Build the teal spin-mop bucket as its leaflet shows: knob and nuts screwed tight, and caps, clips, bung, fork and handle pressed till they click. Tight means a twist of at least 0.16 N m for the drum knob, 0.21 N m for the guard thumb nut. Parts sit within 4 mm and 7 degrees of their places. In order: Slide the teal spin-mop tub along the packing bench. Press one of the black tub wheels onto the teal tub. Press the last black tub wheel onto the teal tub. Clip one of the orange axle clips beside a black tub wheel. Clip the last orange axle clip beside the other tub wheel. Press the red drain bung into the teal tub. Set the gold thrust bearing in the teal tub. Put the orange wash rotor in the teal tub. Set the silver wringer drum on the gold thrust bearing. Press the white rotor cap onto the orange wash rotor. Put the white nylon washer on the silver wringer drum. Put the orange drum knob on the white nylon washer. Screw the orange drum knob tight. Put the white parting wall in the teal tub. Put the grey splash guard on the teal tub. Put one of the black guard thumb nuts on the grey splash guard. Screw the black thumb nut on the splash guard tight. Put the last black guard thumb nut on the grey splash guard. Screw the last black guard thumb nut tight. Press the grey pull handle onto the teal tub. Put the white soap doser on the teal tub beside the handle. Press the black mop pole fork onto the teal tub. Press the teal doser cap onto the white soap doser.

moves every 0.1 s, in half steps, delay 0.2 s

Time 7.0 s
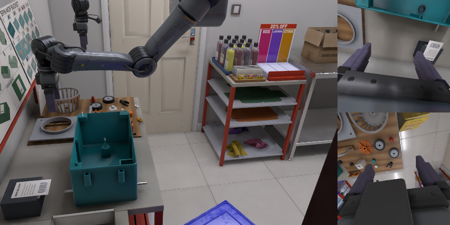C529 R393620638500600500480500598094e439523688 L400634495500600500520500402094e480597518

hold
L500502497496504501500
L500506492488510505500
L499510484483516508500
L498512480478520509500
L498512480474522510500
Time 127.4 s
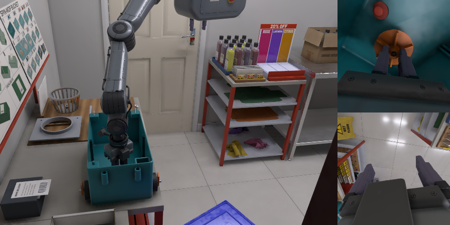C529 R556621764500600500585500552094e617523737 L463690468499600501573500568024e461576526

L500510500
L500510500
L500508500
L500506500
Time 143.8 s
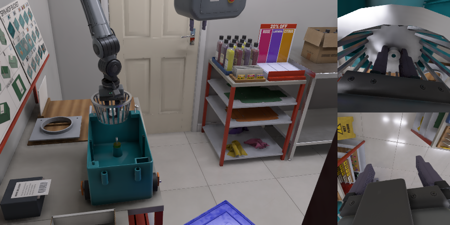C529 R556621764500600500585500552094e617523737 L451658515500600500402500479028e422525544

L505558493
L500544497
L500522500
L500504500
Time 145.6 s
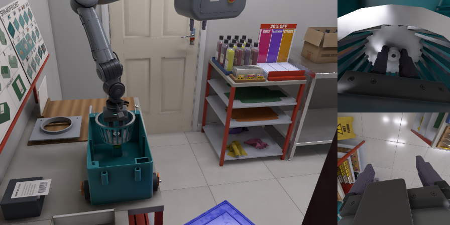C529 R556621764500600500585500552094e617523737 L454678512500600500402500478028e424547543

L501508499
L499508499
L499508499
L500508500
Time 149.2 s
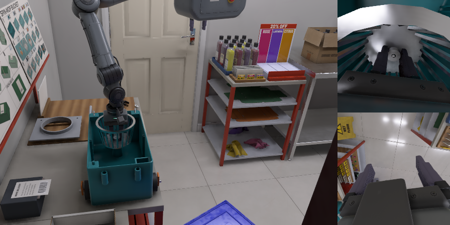C529 R555621764500600500585500552094e617523737 L454682512500600500402500478028e425551543

hold
hold
hold
hold
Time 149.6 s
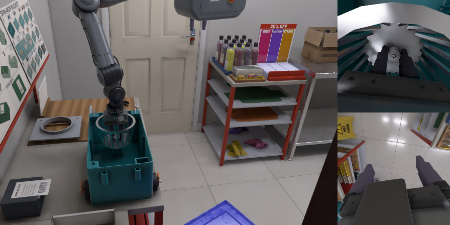C529 R556621764500600500585500552094e617523737 L454682512500600500402500478028e425550543

hold
L499500499
L500502497
L502500496
L502498493499498499500
L502498493
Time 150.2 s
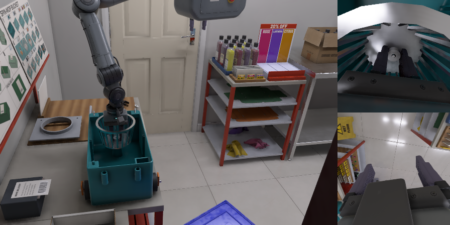C529 R556621764500600500585500552094e617523737 L454682512500600500402500478028e425551543

L503498495
L504498496
L506498497
L504498499
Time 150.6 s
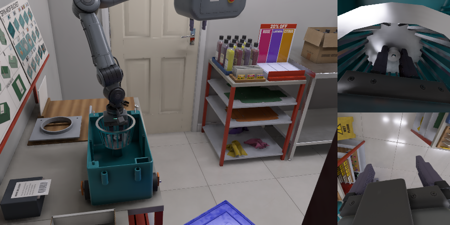C529 R556621764500600500585500552094e617523737 L454683512500600500403500478028e425551543

L503498500
L501498501
L500498503500500500500
hold
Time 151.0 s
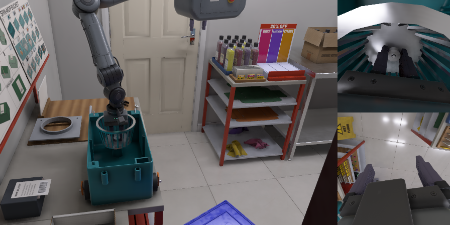C529 R555621764500600500585500552094e617523737 L454683512500600499403500478028e425551543

L497498503
L496500501
L496500498
L496498498
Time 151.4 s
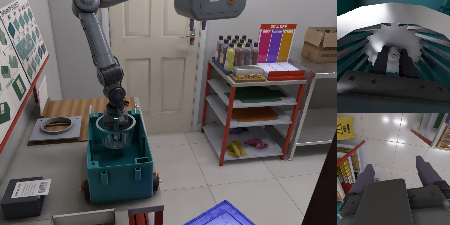C529 R556621764500600500585500552094e617523737 L454682512500600499403500478028e425550543

L495498497
L496498496
L496498493
hold
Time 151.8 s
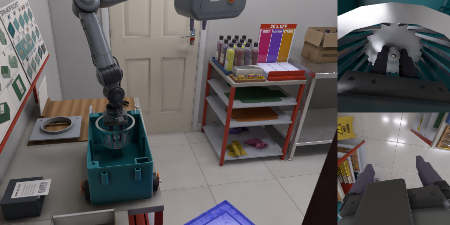C529 R556621764500600500585500552094e617523737 L454683512501600499403501478028e425550543

L499498493
L500498494
L500498497
hold
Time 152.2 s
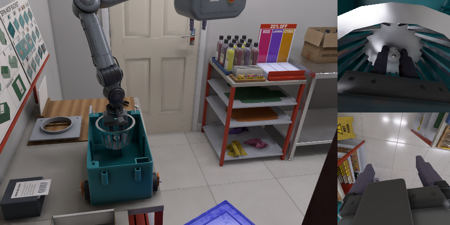C529 R556621764500600500585500552094e617523737 L454683512500600500403500478028e425551543

hold
L500500497
L500504497
L500508497
L500508497
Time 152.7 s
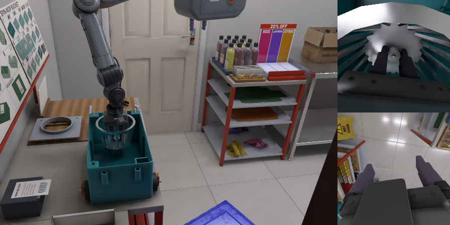C529 R556621764500600500585500552094e617523737 L454683512500600500403500478028e425551543

L500508497
L500508497
L500508497
L500508497
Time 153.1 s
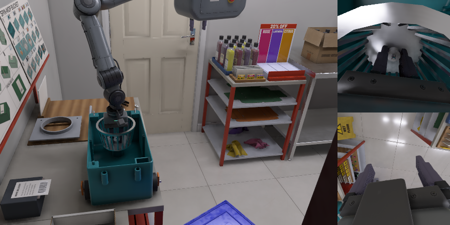C529 R556621764500600500585500552094e617523737 L454685512500600499403500478028e426553543

L500506497
L500502497
L499498499
hold
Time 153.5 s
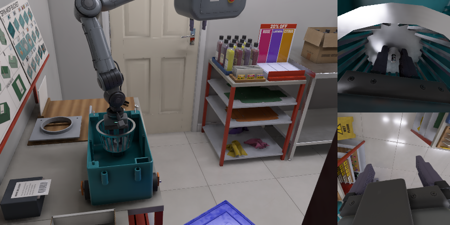C529 R556621764500600500585500552094e617523737 L454687512500600499403500478028e426555543

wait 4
L500500497500500500510
hold
hold
L500500500
hold
hold
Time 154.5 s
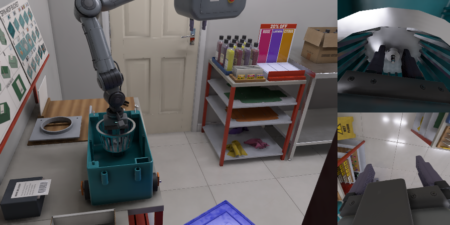C529 R556621764500600500585500552094e617523737 L454687511500600499403500478038e426555543

hold
L500474503
L500446503
L497426500
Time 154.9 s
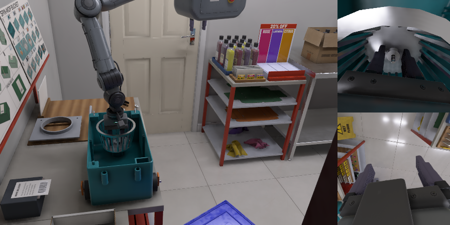C529 R556621764500600500585500552094e617523737 L454686511500600499403500478038e426555543

L501418504
L499414520500506500500
L495416539500514500503
L492440566501520499500
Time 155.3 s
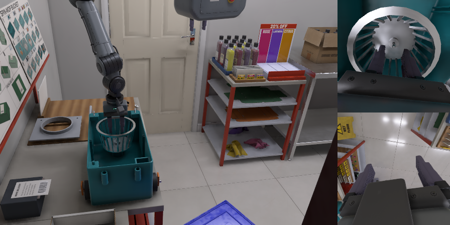C529 R556621764500600500585500552094e617523737 L454669512500600499402500478038e423540543

L493466582501526499500
L494484583501528499500
L494492575500524500500
L493498570500522500500
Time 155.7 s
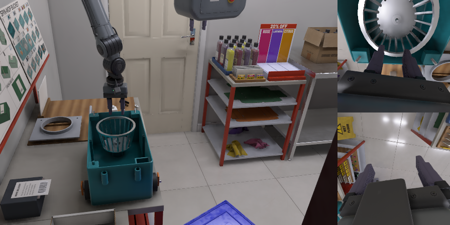C529 R556621764500600500585500552094e617523737 L452657527500600499400500495041e422522545

L493504573500524500500
L491514580500526500500
L492526590501528499500
L492536596501530499500
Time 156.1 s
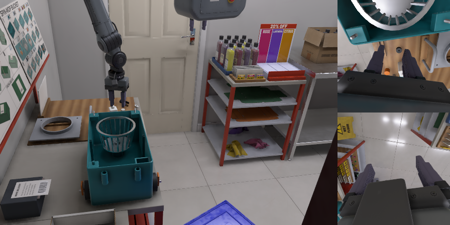C529 R556621764500600500585500552094e617523737 L451658544500600499401500514041e422517546

L489542596500532500500
L490544594500532500500
L490546594500530500500
L492544593500528500500
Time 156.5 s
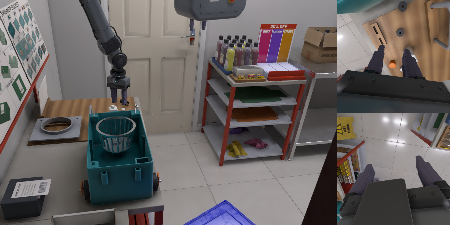C529 R556621764500600500585500552094e617523737 L449666565500600499407500537041e421525546

L492542587500528500500
L494538580500526500500
L493538576501524501500
L491538577500526500500
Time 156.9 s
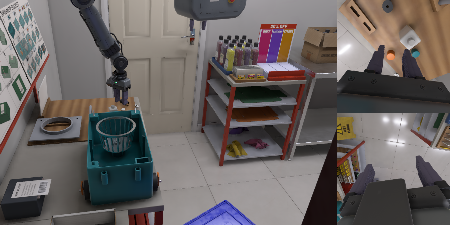C529 R556621764500600500585500552094e617523737 L448676585500600500418500557041e419541549

L493538576500526500500e498564542
L494532565500520500500
L496522547500514500500
L499512523500508500500
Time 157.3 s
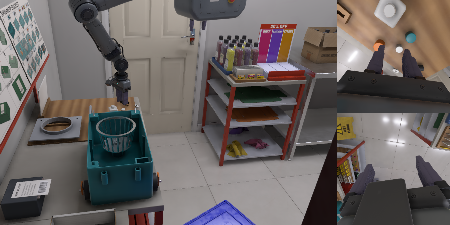C529 R556621764500600500585500552094e617523737 L446684602500600500430500572041e419556557

hold
hold
hold
L500500500
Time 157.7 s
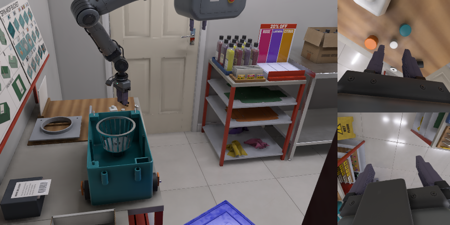C529 R556621764500600500585500552094e617523737 L446686607500600500434500575041e419561561

hold
L500510500
L500526500
L501540501
L501548501
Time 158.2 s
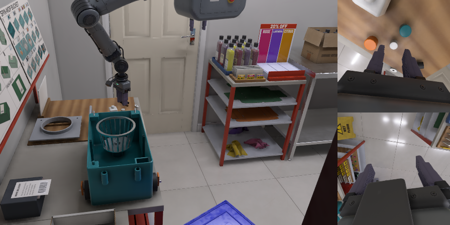C529 R555621764500600500585500552094e617523737 L446688607500600500434500575041e419562561

L500546500
L500536500
L500524500501500501469
hold
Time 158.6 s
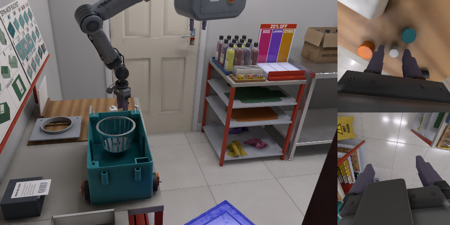C529 R556621764500600500585500552094e617523737 L446698607500600500434500575041e422569564

hold
hold
L499500501
hold
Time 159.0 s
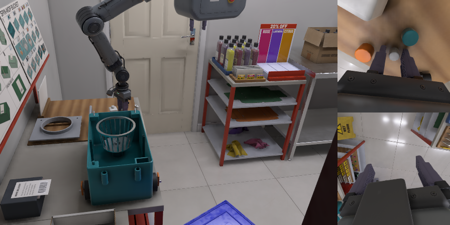C529 R556621764500600500585500552094e617523737 L446700607500600500434499575027e422571564

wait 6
L501502501
hold
hold
L502478496500498500500
L502454490500496500500
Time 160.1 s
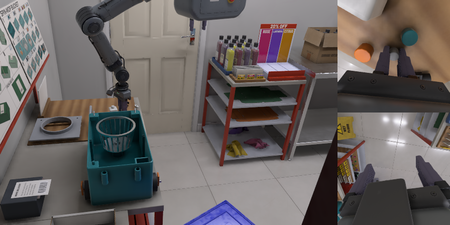C529 R555621764500600500585500552094e617523737 L446700607500600500434500575021e422571564

L502444472500490500500
L507440454500486500500
L509436441500482500500
L509436435500480500500
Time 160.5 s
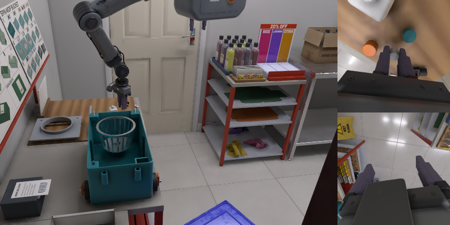C529 R555621764500600500585500552094e617523737 L446692604499600500431499572021e421564560

L509446433499478499500
L511456428499476499500
L513460419500472500500
L514458407500470500500
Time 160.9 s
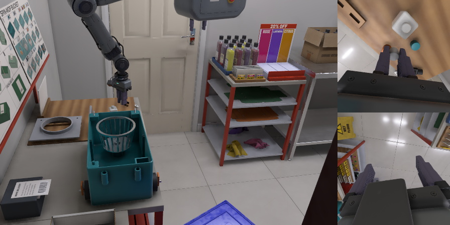C529 R555621764500600500585500552094e617523737 L448678590499600500421500561021e419548552

L513456403501470499500
L512456406501468499500
L514456404500468500500
L514456404500468500500
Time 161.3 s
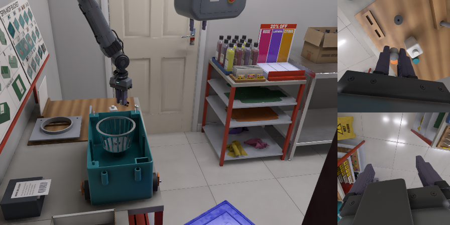C529 R556621764500600500585500552094e617523737 L451669570500600500409500542021e420532547

L514458407500470500500
L513464413500472500500e507470496
L512478420500474500500
L510494427501476501500
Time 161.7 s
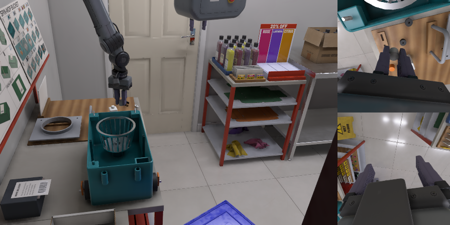C529 R556621764500600500585500552094e617523737 L454659549500600500402500518021e421520547

L511502426500476500500
L512504420500474500500
L512506409500470500500
L516510400500466500500
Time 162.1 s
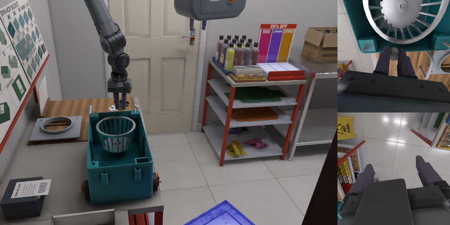C529 R556621764500600500585500552094e617523737 L456656532500600500400500498021e422520546

L514510396499466501500
L514508399499466501500
L514508407500470500500
L513508419500474500500
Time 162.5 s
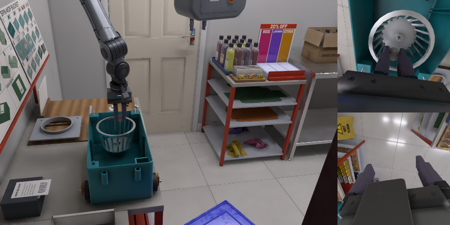C529 R556621764500600500585500552094e617523737 L459658510500600500404500474021e422532543

L510512427499476501500e528550475
L510518430499476501500e533548474
L511536431500478500500
L509560438500480500500
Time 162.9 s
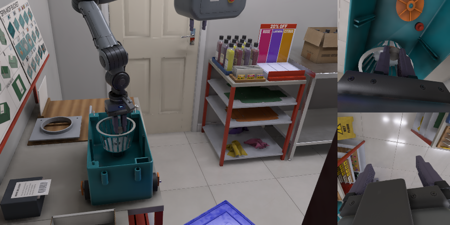C529 R556621764500600500585500552094e617523737 L461660491500600500411500454021e427545539

L509570438500478500500
L508568440499478501500
L507556451497484500500
L503540465497490500500
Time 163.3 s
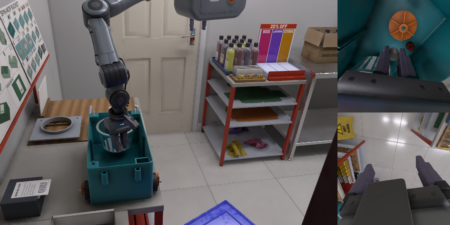C529 R556621764500600500585500552094e617523737 L463671476500600501421501439021e439560532

L498520480499494501500
L499506493
hold
hold
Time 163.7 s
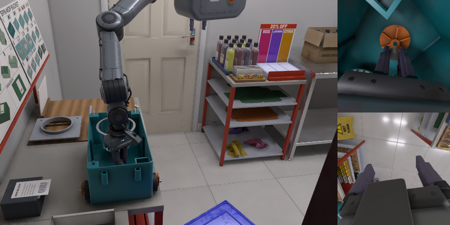C529 R556621764500600500585500552094e617523737 L464680468500600500427500432021e451568527

L499516501
L500532500
L500532500
L499524499
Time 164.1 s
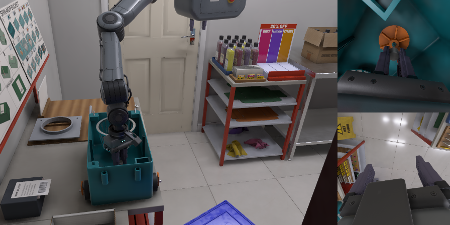C529 R555621764500600500585500552094e617523737 L464682468500600500427500432021e452569527

L499512499
hold
hold
L500500500
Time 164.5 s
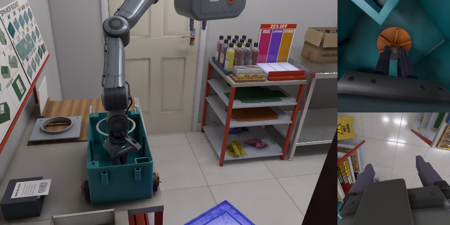C529 R556621764500600500585500552094e617523737 L464687468500600500427500432021e456572526

L500504500
L500508500
L501510499
L501510499
L500510500
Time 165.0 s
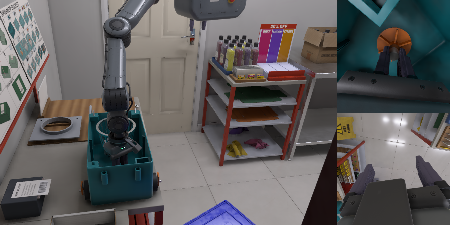C529 R556621764500600500585500552094e617523737 L464688468500600500427500432021e457573526

L500510500
L500510500
L500510500
L501514501
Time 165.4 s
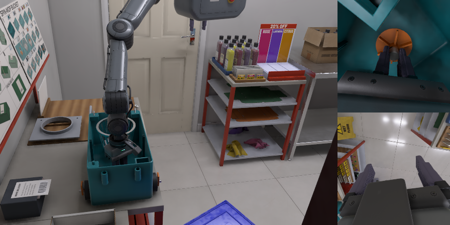C529 R555621764500600500585500552094e617523737 L464690468500600500426500432021e460574526

L501518501
L501524501
L501526501
L501526501497498500500
